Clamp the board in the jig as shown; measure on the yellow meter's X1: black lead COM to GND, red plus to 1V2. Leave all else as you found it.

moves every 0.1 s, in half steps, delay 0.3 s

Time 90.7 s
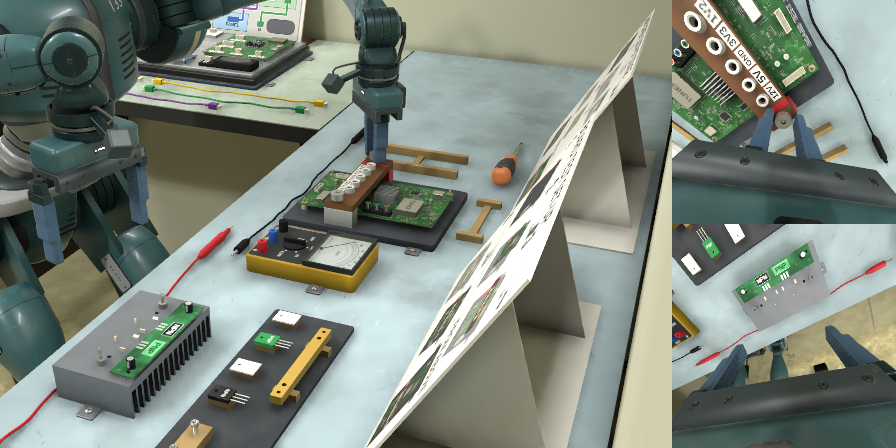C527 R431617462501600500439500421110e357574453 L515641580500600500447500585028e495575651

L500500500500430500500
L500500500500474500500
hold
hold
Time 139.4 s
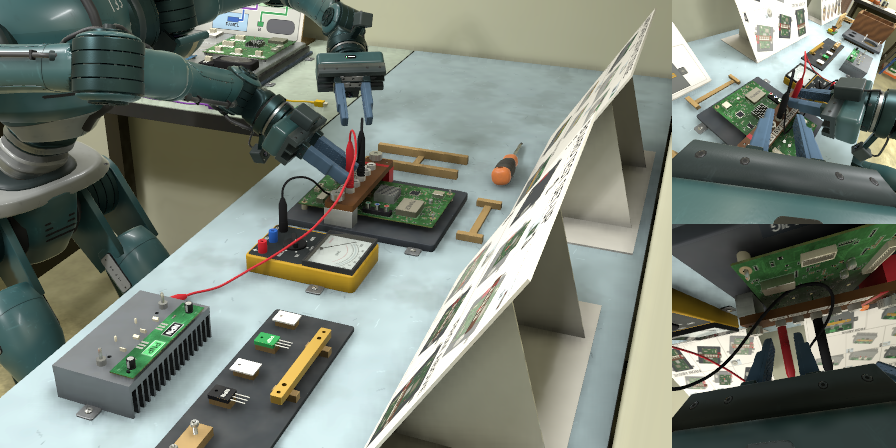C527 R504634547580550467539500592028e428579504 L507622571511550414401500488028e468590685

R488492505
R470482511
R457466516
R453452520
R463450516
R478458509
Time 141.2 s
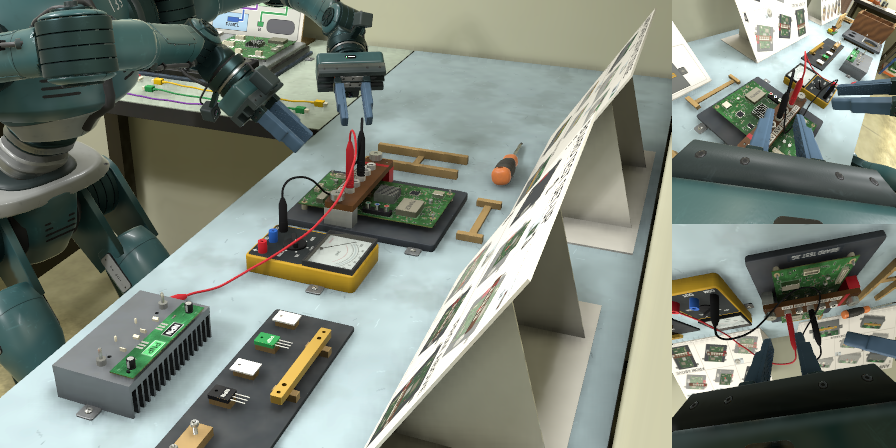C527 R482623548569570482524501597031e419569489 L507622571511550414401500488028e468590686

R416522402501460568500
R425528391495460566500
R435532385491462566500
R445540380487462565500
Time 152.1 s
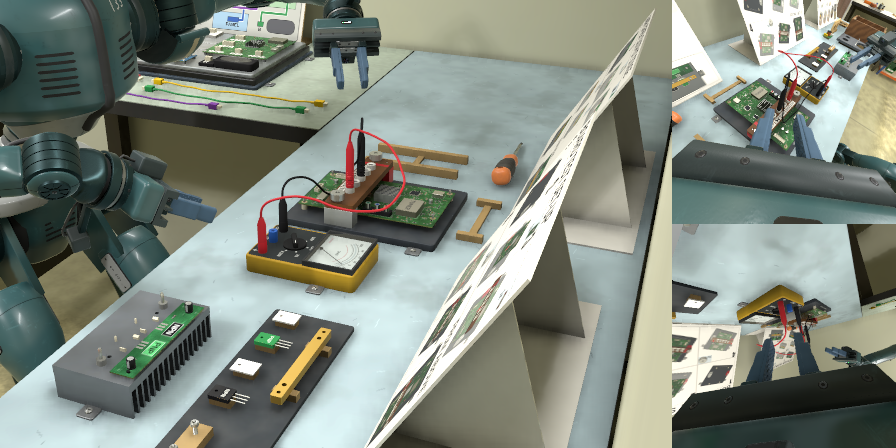C527 R452623494568551552439501579028e339597454 L505609586511550414401500487028e454593693

R488496491 L500496506
L500498502
hold
hold
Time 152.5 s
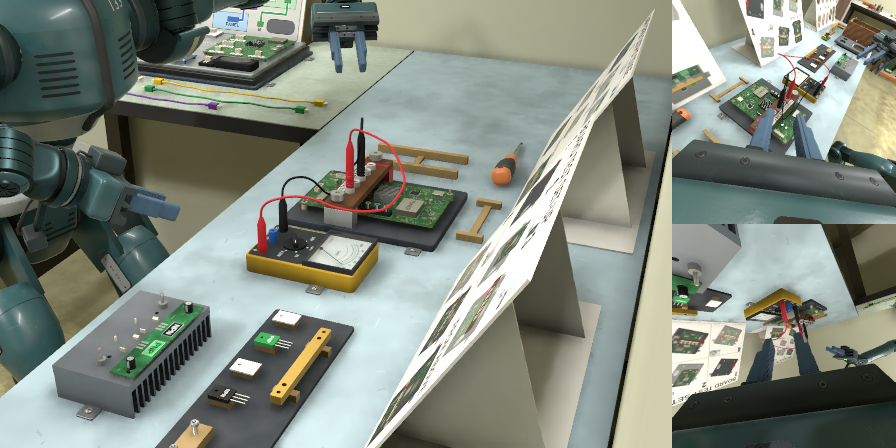C527 R445620488568551552439500579028e332595456 L505605590511550414401500488028e452594693

hold
hold
hold
hold
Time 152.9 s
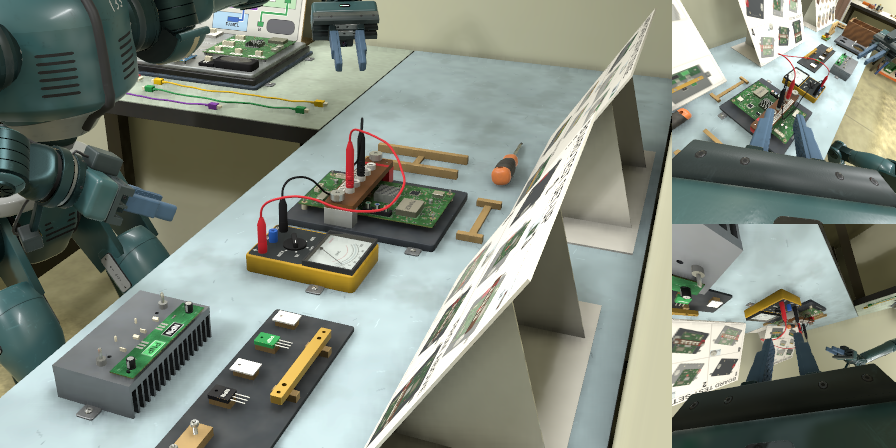C527 R445620488568551552439500579028e332595456 L505605590511550414401500488028e452594693

hold
hold
hold
hold
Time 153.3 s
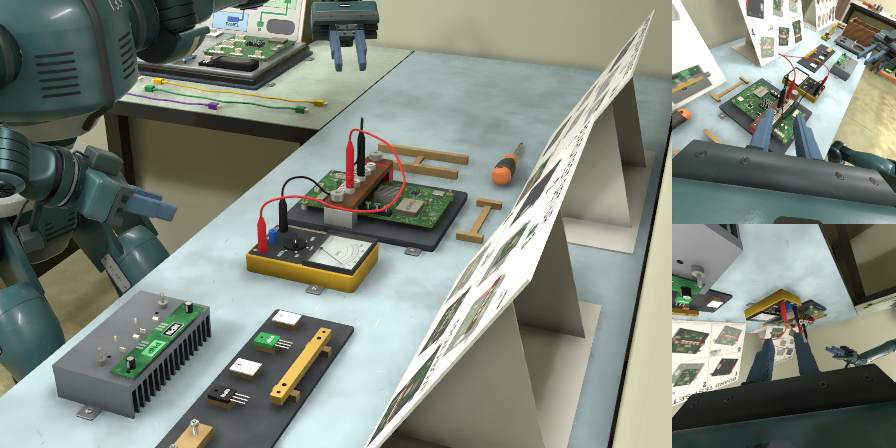C527 R445620488568551552439500579028e333595456 L505605590511550414401500488028e452594693

done
